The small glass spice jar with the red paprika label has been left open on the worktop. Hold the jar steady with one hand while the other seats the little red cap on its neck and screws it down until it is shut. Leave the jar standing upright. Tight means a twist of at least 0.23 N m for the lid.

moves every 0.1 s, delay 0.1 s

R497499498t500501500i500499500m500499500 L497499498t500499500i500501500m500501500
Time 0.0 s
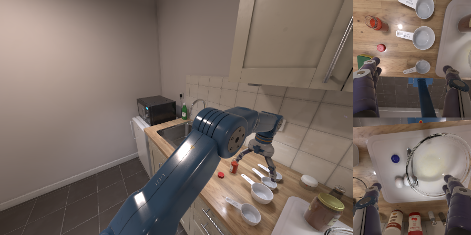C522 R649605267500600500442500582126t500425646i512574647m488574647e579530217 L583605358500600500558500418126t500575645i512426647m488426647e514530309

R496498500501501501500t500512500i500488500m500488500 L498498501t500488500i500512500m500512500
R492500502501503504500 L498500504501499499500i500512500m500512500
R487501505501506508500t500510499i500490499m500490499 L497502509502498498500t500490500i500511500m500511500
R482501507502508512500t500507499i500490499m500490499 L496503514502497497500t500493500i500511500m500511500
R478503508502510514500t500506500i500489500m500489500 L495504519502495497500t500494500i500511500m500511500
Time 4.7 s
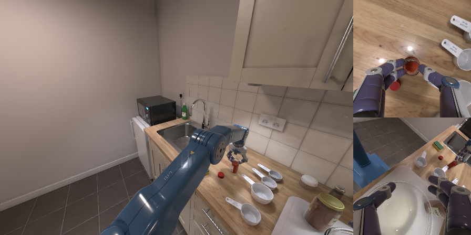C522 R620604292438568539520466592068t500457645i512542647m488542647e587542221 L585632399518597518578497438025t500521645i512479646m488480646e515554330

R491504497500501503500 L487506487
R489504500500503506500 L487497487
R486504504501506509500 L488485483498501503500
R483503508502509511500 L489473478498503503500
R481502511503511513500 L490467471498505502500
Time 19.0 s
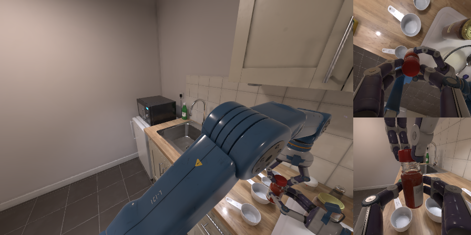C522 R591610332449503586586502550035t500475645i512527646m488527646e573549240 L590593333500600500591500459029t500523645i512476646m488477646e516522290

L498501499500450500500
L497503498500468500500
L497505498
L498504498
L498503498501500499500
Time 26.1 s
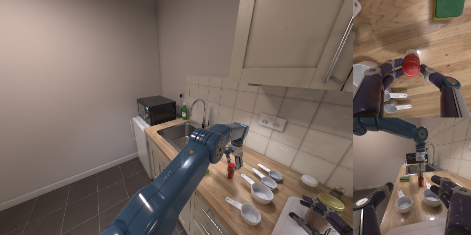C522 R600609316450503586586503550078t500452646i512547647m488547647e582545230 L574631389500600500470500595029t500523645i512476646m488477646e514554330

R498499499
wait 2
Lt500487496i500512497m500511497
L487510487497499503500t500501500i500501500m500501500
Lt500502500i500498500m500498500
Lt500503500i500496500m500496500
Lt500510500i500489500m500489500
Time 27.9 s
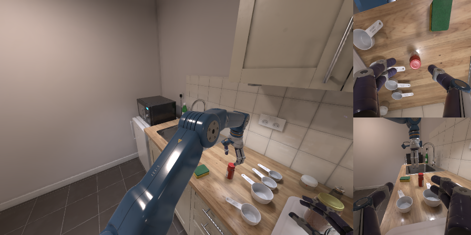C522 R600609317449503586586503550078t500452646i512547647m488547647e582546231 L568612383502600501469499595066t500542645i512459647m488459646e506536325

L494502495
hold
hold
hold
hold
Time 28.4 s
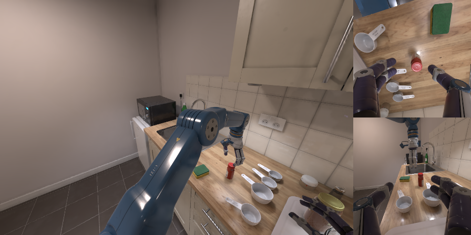C522 R600609316450503586586503550078t500452646i512547647m488547647e582546230 L567612381500600500469500595066t500542645i512459647m488459646e505534324

hold
hold
L496500498
hold
hold
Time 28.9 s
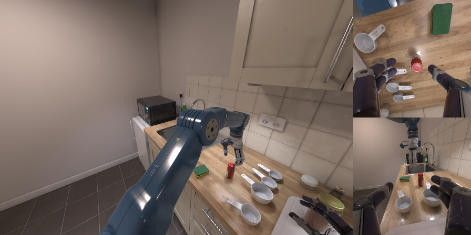C522 R600609316450503586586503550078t500452646i512547647m488547647e582546230 L567612381500600500469500595066t500542645i512459647m488459646e505534324

hold
hold
hold
hold
hold
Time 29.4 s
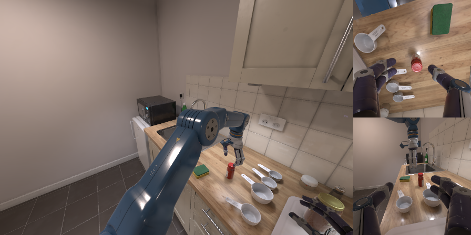C522 R600609316450503586586503550078t500452646i512547647m488547647e582546230 L567612381500600500469500595066t500542645i512459647m488459646e505534324

hold
hold
hold
hold
hold
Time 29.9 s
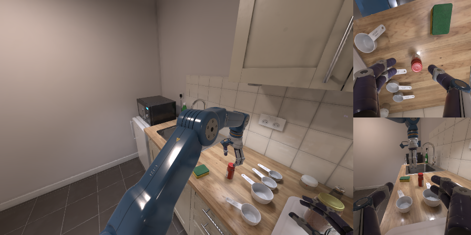C522 R600609316450503586586503550078t500452646i512547647m488547647e582546231 L567612381500600500469500595066t500542645i512459647m488459646e505534324

done
